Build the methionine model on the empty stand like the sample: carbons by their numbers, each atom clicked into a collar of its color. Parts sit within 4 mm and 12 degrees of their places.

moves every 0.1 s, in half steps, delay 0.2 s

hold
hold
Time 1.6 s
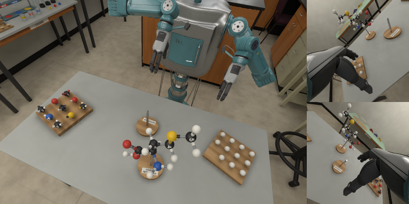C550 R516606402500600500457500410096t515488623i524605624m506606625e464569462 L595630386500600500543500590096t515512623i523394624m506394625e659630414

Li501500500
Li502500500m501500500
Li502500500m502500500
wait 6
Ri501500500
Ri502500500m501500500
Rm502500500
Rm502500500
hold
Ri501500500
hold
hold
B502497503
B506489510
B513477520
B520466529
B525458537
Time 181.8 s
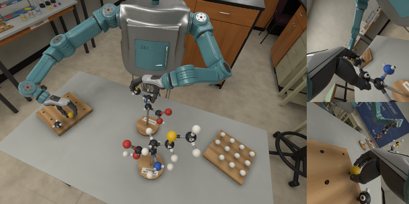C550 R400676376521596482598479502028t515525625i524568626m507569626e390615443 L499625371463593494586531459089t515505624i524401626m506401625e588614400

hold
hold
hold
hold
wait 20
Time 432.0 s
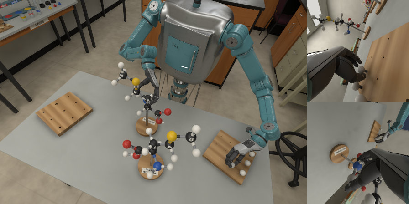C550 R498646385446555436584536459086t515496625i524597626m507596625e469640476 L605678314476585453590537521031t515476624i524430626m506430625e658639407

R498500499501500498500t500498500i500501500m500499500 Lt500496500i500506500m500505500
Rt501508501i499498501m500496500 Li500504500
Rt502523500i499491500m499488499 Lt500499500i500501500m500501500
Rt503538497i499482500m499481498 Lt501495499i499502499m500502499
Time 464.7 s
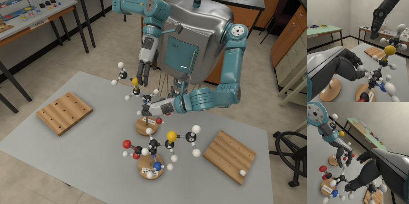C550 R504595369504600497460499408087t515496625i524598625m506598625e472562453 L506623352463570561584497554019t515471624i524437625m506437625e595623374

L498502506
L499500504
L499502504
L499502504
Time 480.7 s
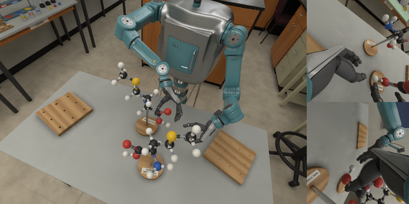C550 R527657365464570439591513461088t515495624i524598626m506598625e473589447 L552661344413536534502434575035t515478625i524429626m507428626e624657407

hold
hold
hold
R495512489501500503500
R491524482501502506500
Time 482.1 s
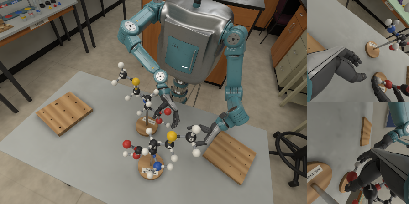C550 R525663360462569439591516461088t515495624i524598626m506598625e476593445 L555661342413537534502434575035t515478625i524429626m507428626e626655406

Rt500511500i500490500m500489500e499510502
Rt500503500i500501500m500499500
Rt500515501i500497501m500495500
Rt501530499i499489501m500488499
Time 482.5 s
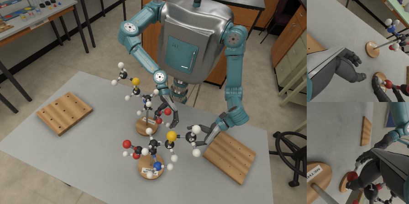C550 R525663360462569439591515461074t515502624i524590626m506591625e476595445 L555661342413537534502434575035t515478625i524429626m507428626e626655406

Rt502540495i499482500m500481497
hold
Rt502539493i498481499m500480497
Rm500480497
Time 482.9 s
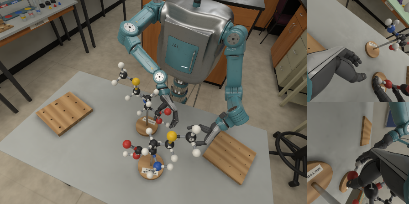C550 R524663360462569439591515461070t515505625i524590626m506590625e476595445 L555661342413537534502434575035t515478625i524429626m507428626e626655406

Rt502539493
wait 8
Rt501530496i498487499m501485498 L500500500t500501500i500499500m500499500
Rt500510500i499496500m500495500
Rt500499500i500501500m500501500 Li500499500
Rt500499500i500501500
Rt500499500i500502500m500502500
Rt500499500i500503500m500503500
Rt500495500i500506500m500507500
Rt500493500i500507500m501506500
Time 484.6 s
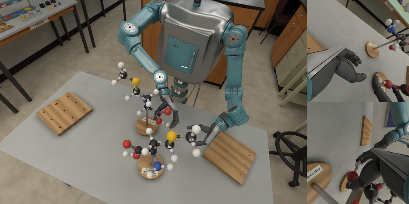C550 R524663360462569439591515461075t515501625i524591626m505591625e476595445 L555661342413537534502434575037t515479625i524428626m507427626e626655406

Rt500495500i500504500
hold
R501498503
R504490508i499500500
R509480516
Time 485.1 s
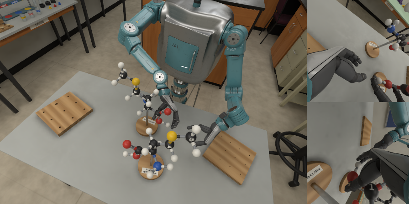C550 R524663360462569439591516461088t515495625i524598626m506598625e476595445 L555661342413537534502434575037t515479625i524428626m507427626e626655406

R512476521
R515472525
R520464531
R524452539
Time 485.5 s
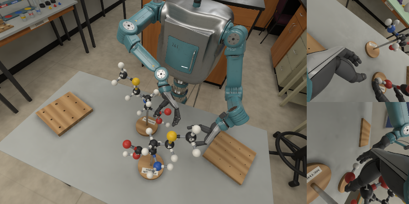C550 R526660362462569439591516461088t515495625i524598626m506598625e475593446 L555661342413537534502434575037t515479625i524428626m507427626e626655406

R530436548
R535418556
R540400562
R542386563e505414511
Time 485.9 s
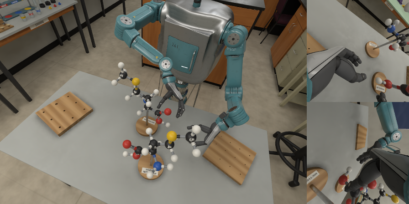C550 R531650370462569439591515461088t515495625i524598626m506598625e472587447 L555661342413536534502434575037t515479625i524428626m507427626e626655406

R541378560
R540376555
R536378549
R534384543
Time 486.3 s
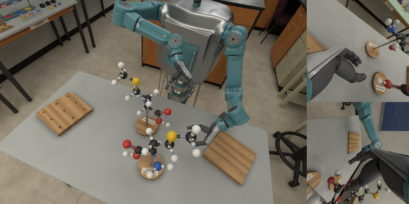C550 R539627383462569439591515461088t515495625i524598626m506598625e472571450 L555661342413536534502434575037t515479625i524428626m507427626e626655406

R526400533
R518422523
R509456511e511470512
R504484505
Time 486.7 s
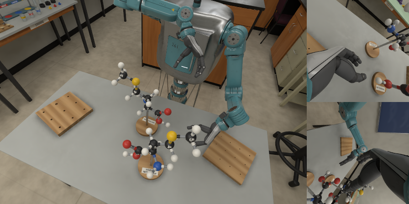C550 R546603392462569439591515461088t515495625i524598626m506598625e475556454 L555661342413536534502434575037t515479625i524428626m507427626e626655406

R500498500
hold
hold
hold
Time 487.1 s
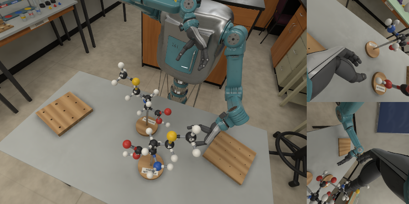C550 R548598394462569439591516461088t515495625i524598626m506598625e477552456 L555661342413537534502434575037t515479625i524428626m507427626e626655406

hold
hold
hold
hold
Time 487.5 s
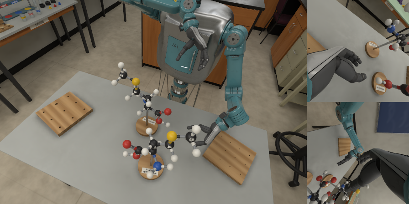C550 R547598394462569439591516461088t515495625i524598626m506598625e476552456 L555661342413537534502434575037t515479625i524428626m507427626e626655406

hold
hold
hold
hold
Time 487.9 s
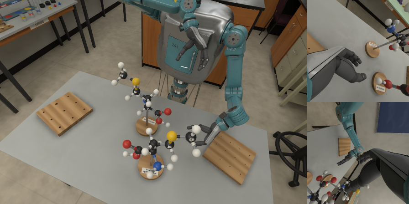C550 R547598394462569439591516461088t515495625i524598626m506598625e476552456 L555661342413537534502434575037t515479625i524428626m507427626e626655406

done
